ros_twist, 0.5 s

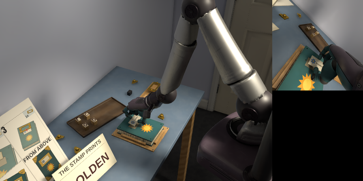R 492 112 52, 14 -4 -99, 94 32 12, 17, tips 17 25 107, 17 67 108, 6 45 62, -10 42 56, -22 42 51. Base. Camera -198 748 887, 59 -55 -58, -68 -73 0

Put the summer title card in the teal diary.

twist: {linear: {x: -0.005, y: 0.003, z: -0.020}, angular: {x: -0.06, y: 0.02, z: 0.00}}
gripper: {position: 0.001}
thumb: {thumb_x: -0.003, thumb_y: 0.000, thumb_z: 0.000}
index: {index_x: 0.000, index_y: 0.000, index_z: 0.000}
middle: {middle_x: 0.000, middle_y: 0.000, middle_z: 0.000}
ring: {ring_x: 0.000, ring_y: 0.000, ring_z: 0.000}
little: {little_x: 0.000, little_y: 0.000, little_z: 0.000}
cmd_vel: {linear: {x: 0.000, y: 0.000}, angular: {z: 0.000}}
